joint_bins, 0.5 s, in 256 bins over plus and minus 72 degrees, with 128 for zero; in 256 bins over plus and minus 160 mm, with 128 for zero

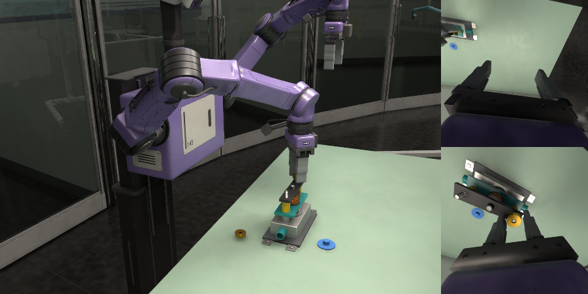R joints 134 18 53 99 -25 -82 43, 469 -54 134, 0 0 -100, -64 77 0, 37. L joints 153 34 54 75 9 -139 86, 475 242 393, 0 0 -100, 0 100 0, 94. Torso joints 683. Base. Camera 793 -1079 609, -45 82 -35, 88 47 -3

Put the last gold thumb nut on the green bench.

145 110 106 128 153 144 209 101 128 128 128 128 128 128 128 255 129 128 128 128
